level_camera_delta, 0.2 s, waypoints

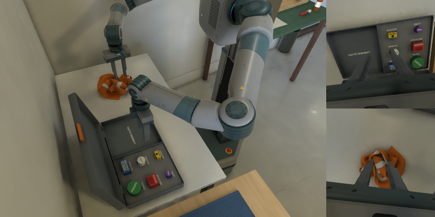R -226 868 1014, 0 100 1, -89 1 -46, 40. L -77 841 615, 0 100 0, 39 0 -92, 59. Base. Camera 1005, 0 75 66, 100 -1 0

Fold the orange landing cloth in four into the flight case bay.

R493513474499545501500 L485482564501500500500 B500500500
